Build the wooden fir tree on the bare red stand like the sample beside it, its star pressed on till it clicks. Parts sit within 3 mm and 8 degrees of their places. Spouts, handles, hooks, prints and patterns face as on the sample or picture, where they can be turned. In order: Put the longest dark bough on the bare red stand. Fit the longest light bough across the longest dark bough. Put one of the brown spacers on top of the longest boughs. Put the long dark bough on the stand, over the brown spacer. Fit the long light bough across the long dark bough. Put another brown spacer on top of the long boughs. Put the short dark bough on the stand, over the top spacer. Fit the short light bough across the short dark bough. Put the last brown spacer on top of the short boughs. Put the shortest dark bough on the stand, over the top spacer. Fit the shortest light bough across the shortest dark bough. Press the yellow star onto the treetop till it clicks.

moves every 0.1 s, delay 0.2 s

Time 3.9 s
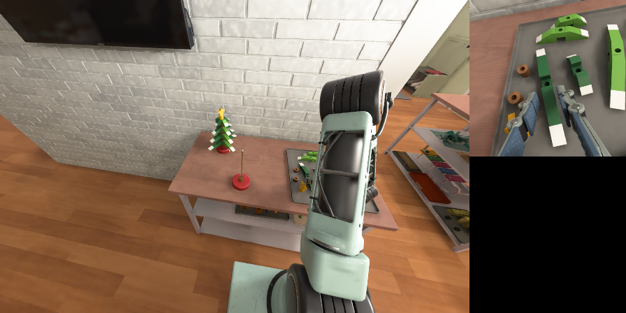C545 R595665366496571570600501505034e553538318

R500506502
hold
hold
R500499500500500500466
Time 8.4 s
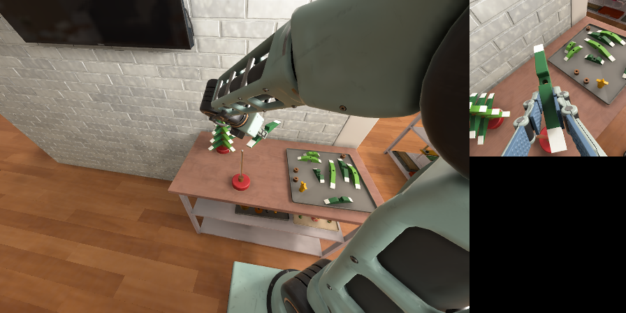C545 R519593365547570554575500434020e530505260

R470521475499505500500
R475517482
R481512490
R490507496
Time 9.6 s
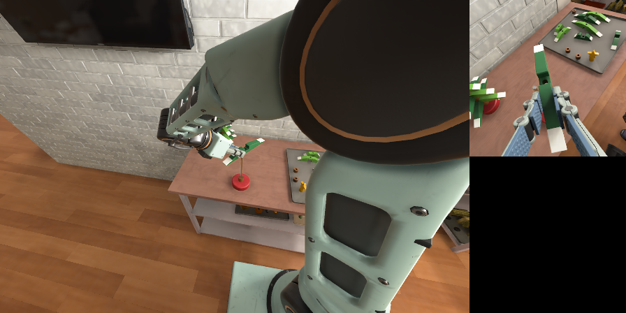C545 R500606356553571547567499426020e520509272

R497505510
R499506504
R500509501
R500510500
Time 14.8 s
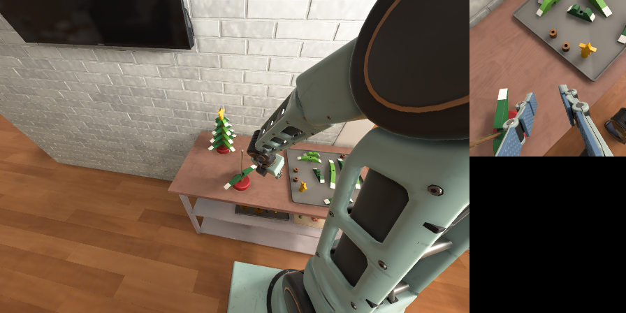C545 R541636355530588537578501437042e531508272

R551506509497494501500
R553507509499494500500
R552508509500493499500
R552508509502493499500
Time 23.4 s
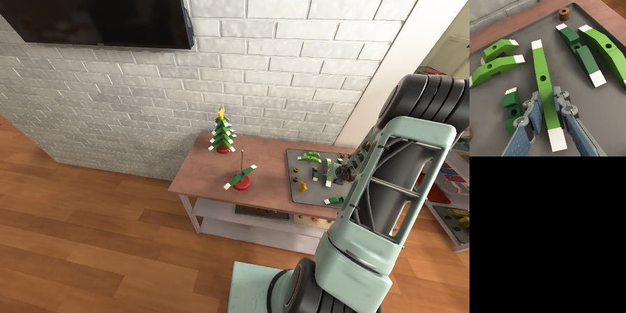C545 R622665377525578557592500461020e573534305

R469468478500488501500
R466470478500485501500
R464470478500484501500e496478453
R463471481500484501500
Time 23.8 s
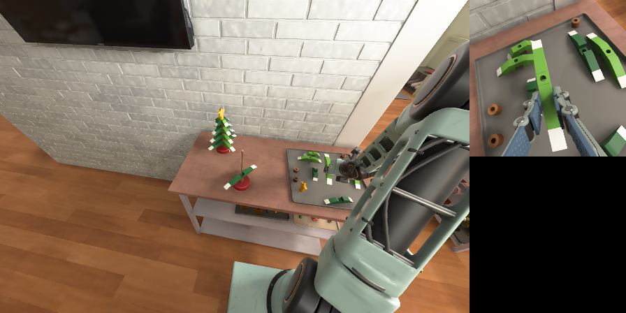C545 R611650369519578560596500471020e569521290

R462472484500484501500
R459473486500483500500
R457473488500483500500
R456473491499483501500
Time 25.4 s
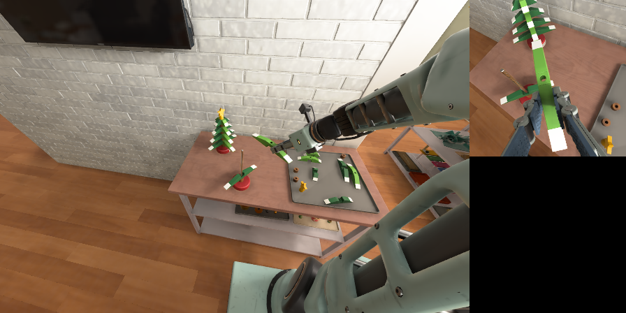C545 R538606362462578549579500561020e538505257

R478500502501499500500
R489501500
hold
hold
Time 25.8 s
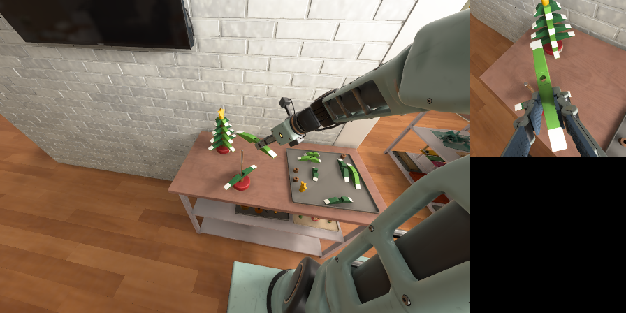C545 R524604365458578546574500567020e538505258

R500500500
hold
hold
hold
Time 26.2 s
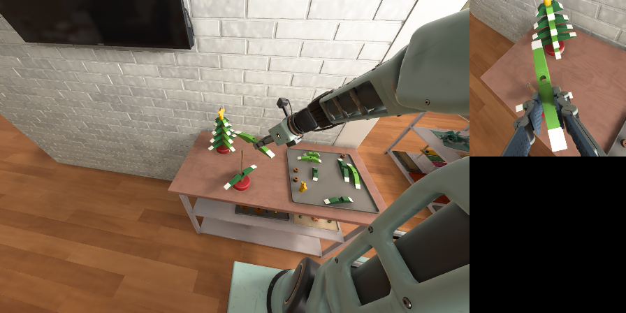C545 R523604365458578546574500567020e537505258

hold
R491501498
R482503495
R478505493
R480505494
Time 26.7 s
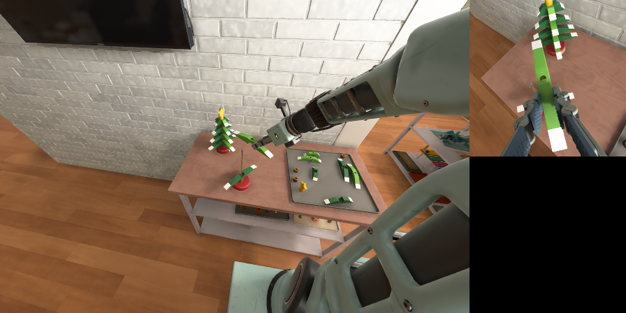C545 R520605364458578546574500567020e537505258

R484505496
R490505498500499501500
R495509498
R499513499
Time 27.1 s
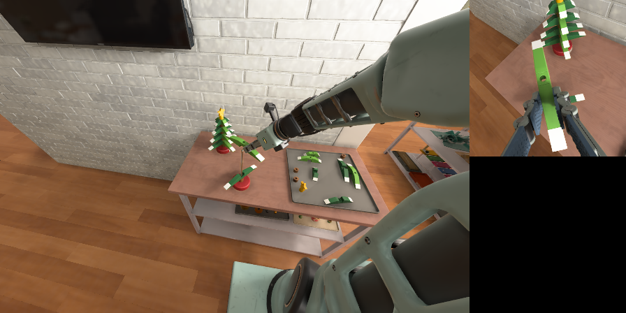C545 R513607362458578547574500567020e535505256

R500513500
R500512500
R500511500
R500509500
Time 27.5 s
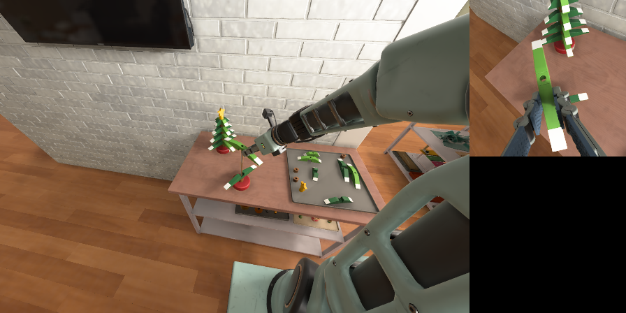C545 R512612362457578546574500568020e537505259

R500505500
hold
hold
hold
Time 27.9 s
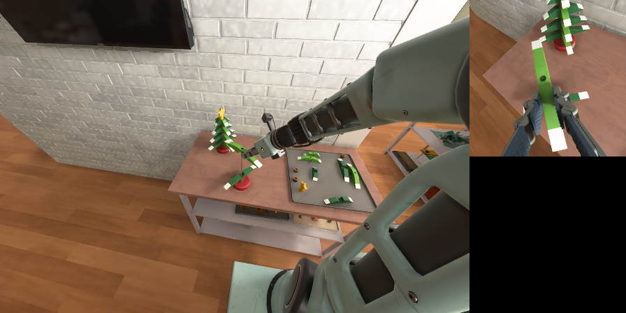C545 R512615362457578546574501567020e538505261

R500500500500500500500
hold
R500506500
R500513500
R500521501
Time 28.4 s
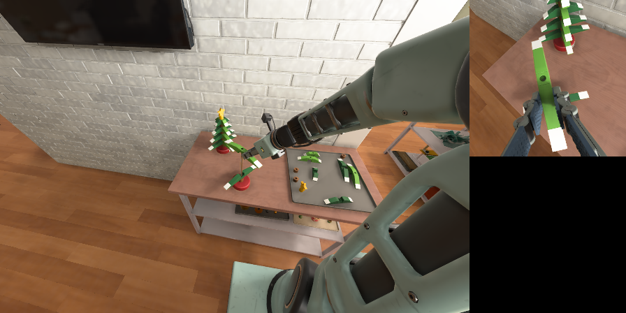C545 R512616362458578546574500567020e538505261

R500526500
R499532500e511506526
R500534500
R499536500
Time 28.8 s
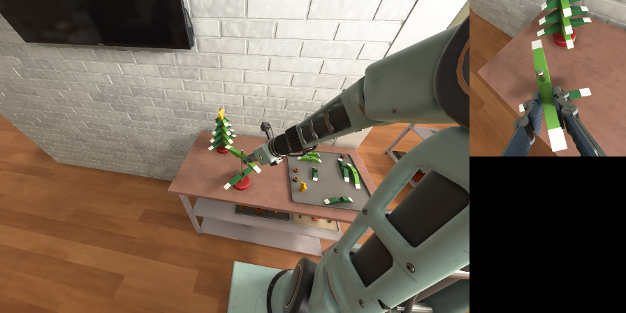C545 R512625362457578546574501567020e542507268

R500535501
R500534500
R499532500
R500527500
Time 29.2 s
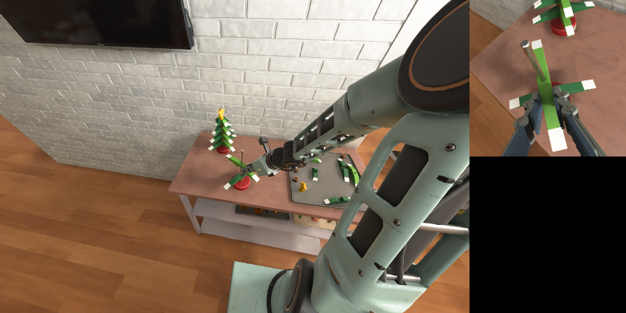C545 R512640362457578546574501567020e549511281

R500519500
R500515500
R500511500
R500510500
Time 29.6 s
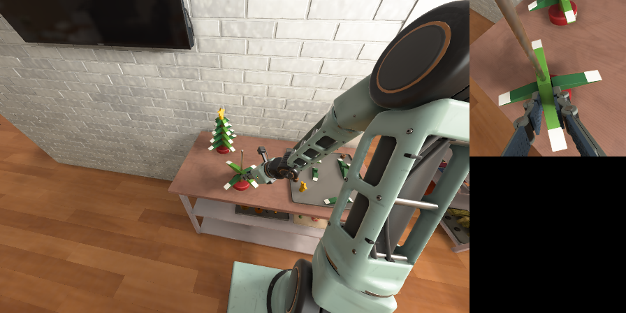C545 R512651362457578546574501567020e552517292

R500509500
R500507500
R500505500
hold
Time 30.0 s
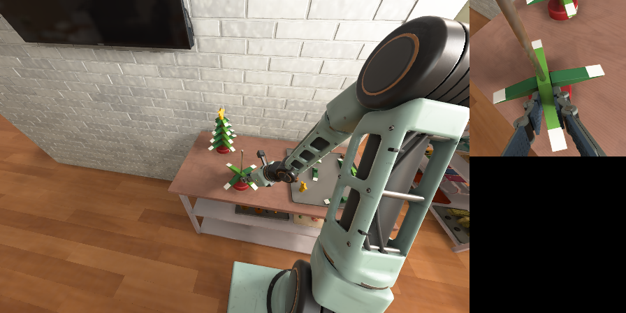C545 R512655362457578546574500567020e552519297

hold
hold
R500500500500500500522
hold
hold
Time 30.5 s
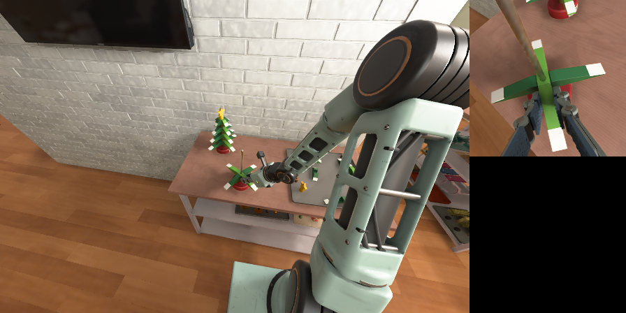C545 R512656362457578546574500567020e552520298

hold
hold
hold
hold
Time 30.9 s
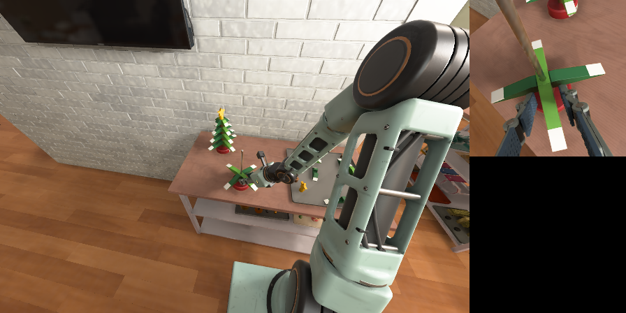C545 R512656362457578546574500567042e552520298

hold
R505493495
R510485490
R518477489
R524475493
R529478507500499500500
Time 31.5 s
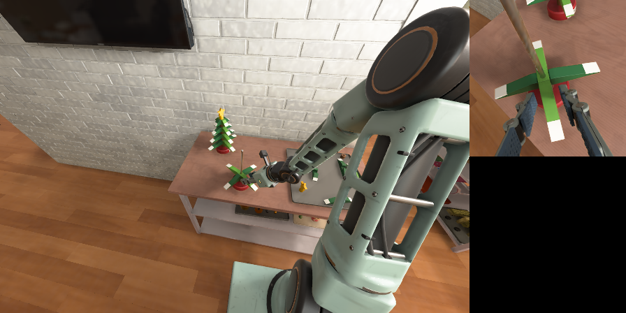C545 R515652359457578547574500567042e553518294

R533482521501498501500
R536488530501497501500
R536493533501497501500
R538497533501497502500
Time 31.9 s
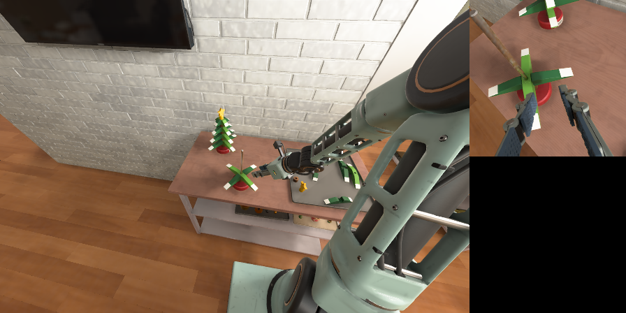C545 R528643364456577547573500569042e556514285

R541500532502496502500
R544502527502497501500
R545504522502497501500
R548507516502497501500
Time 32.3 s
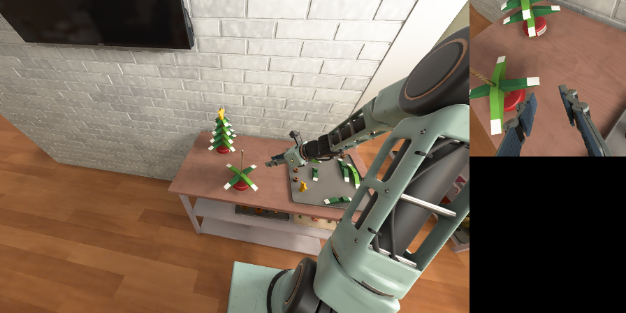C545 R545642378451575545569501573042e563520292

R550510509502497502500
R549512503502497502500
R549514499502497501500
R546516497502497501500
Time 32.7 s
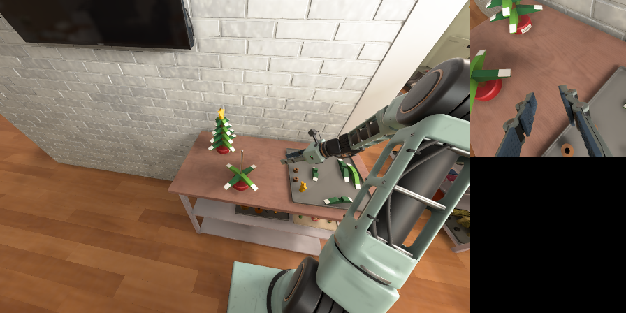C545 R566645384447573544565501576042e574529299

R540516498502498501500
R531516500
R521514503
R509508503500500500500
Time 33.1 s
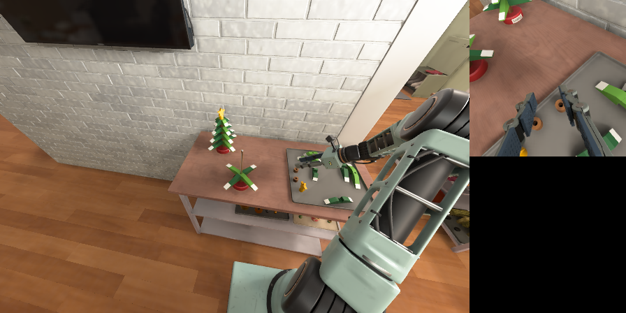C545 R585652383444571544562500579042e586540301

R503503501
hold
hold
R496511503
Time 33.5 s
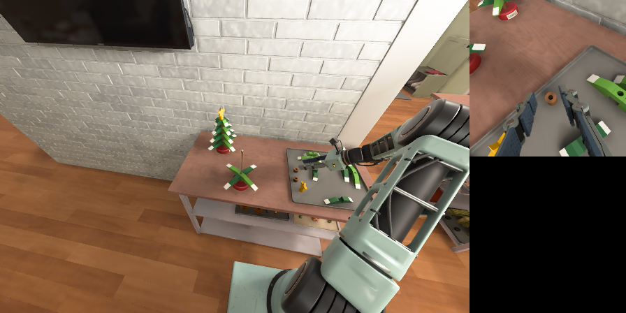C545 R589655384444570543562501579042e589545303

R493521505
R492526506
R493524505
R495520504
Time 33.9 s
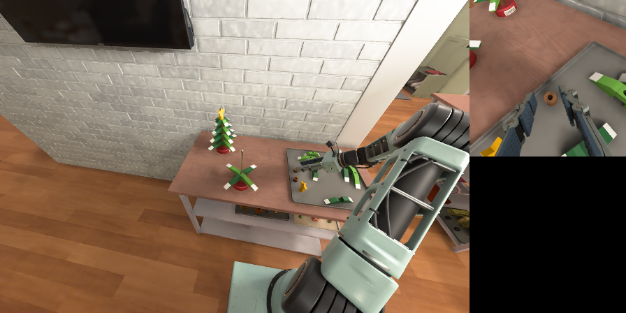C545 R587661385444570543562501579042e590547305

R496514504
R498507502
hold
hold
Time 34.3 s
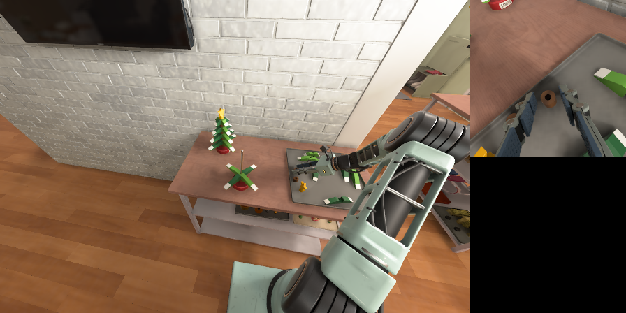C545 R584669387444570543562501579042e591553308

R500500500500500500460
R500500500500500500460
R500500500500500500460
hold
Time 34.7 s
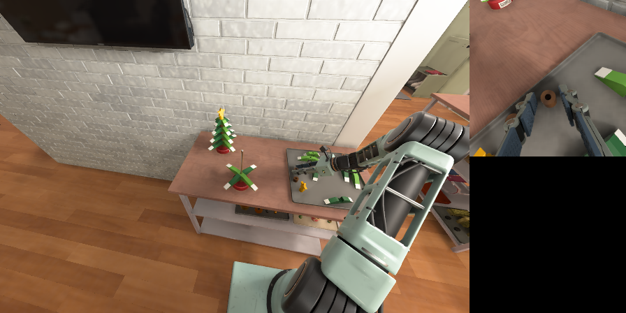C545 R584669387444570544562500579037e592553308

hold
hold
hold
hold
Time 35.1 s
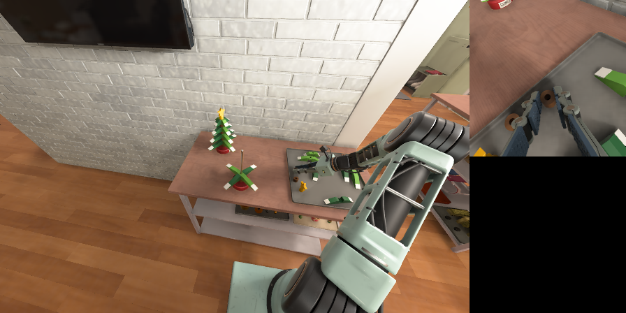C545 R584669387444570544562500579023e592553308

R500490500
R499479500
R491468498
R481462495
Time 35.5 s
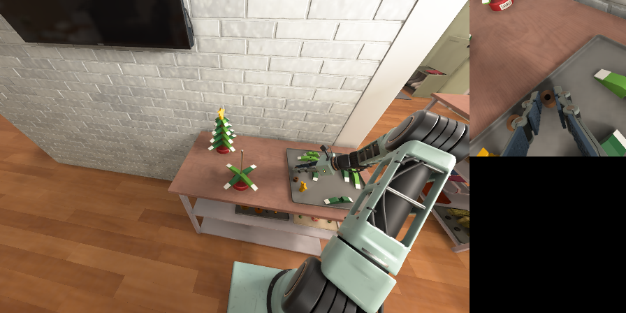C545 R584666387444570544562500579023e591552307

R472459493
R468461492
R465464492
R462464491
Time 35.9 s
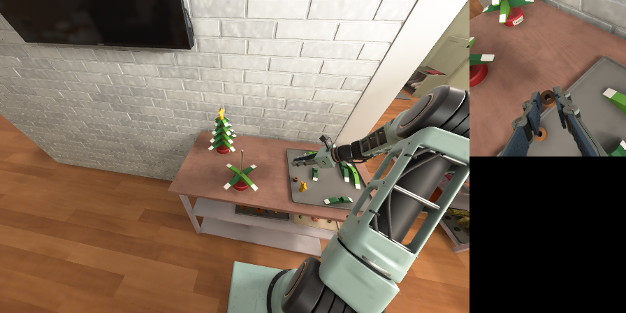C545 R576650385445571544562500578023e584539302

R461465491
R461467491
R460468491
R460469490
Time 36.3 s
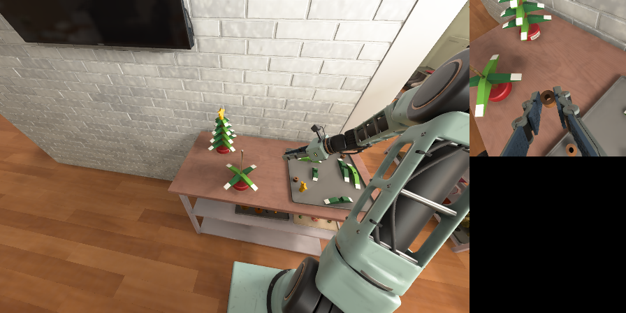C545 R559635381445571544562500578023e572525294

R459470489
R458471490
R458473490
R457475490
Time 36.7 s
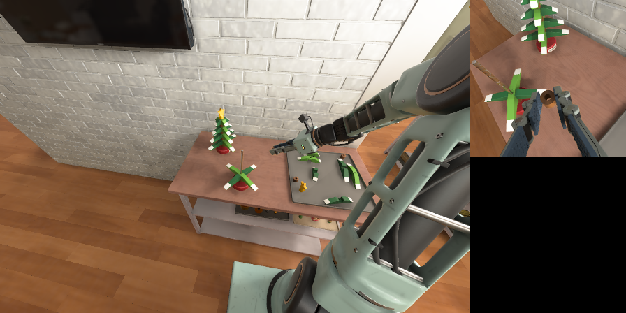C545 R542621376444571544562500578023e559515284

R455476489
R455479489
R458485490
R462491491
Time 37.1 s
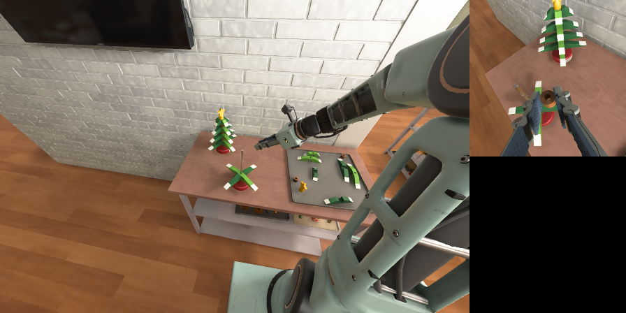C545 R523610372445571544562500579023e548509274

R472497493
R482501495
R491501498
hold
